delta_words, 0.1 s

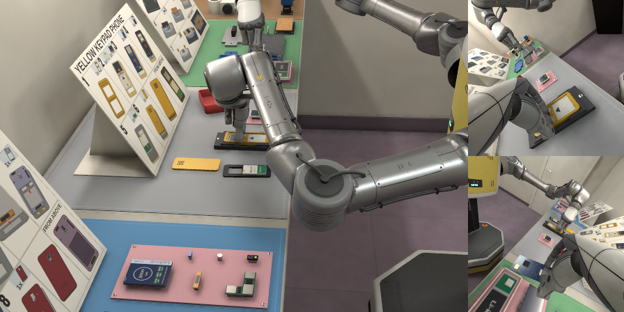R 46 640 1575, 12 99 -2, -13 0 -99, 8, tips 17 34 123, 18 67 124, 7 48 68, -11 47 60. L -10 718 1233, 0 100 0, -12 0 -99, 0, tips 18 -40 122, 19 -61 123, 7 -47 77, -11 -44 68. Base. Camera 740, -2 53 85, 100 4 0

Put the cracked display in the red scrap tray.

R right 0 close 8t501515494i503486493m500500501r500500500 L up 3t501495498i500503498m500500497r500500497 B500500500
